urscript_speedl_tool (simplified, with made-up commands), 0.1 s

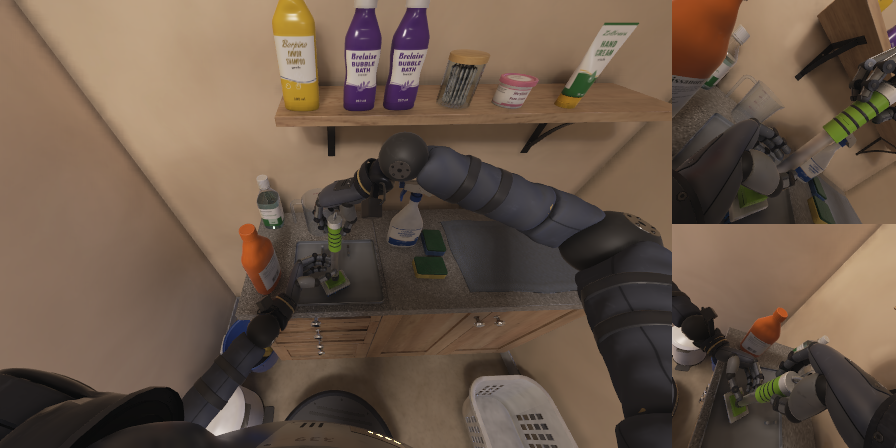R -3 376 334, -1 100 1, -93 -2 36, 24, tips 15 27 124, 24 65 125, 6 66 125, -10 41 57, -22 42 51. L -18 528 331, 94 2 33, 33 6 -94, 24, tips 15 -27 124, 21 -67 125, 5 -66 126, -13 -65 122, -28 -63 109. Base. Head 8 47. Camera 1522, 0 74 68, 100 0 0

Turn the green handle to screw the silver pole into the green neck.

right: speedl(in_tool([0.000, 0.000, 0.000, 0.00, 0.00, 0.00]), a=5)
right: rq_move(232)
right: set_thumb([0.005, 0.016, -0.010])
right: set_index([0.000, 0.000, 0.000])
right: set_middle([0.000, -0.010, -0.004])
right: set_ring([0.006, 0.010, -0.007])
right: set_little([0.000, 0.000, 0.000])
left: speedl(in_tool([-0.032, 0.005, -0.049, 0.04, -0.60, -0.09]), a=5)
left: rq_move(111)
left: set_thumb([0.000, 0.075, 0.000])
left: set_index([0.000, -0.077, 0.000])
left: set_middle([0.000, -0.077, 0.000])
left: set_ring([0.000, -0.058, 0.001])
left: set_little([-0.005, -0.082, 0.000])
set_base([0.000, 0.000, 0.00])
set_head([0.00, 0.00])
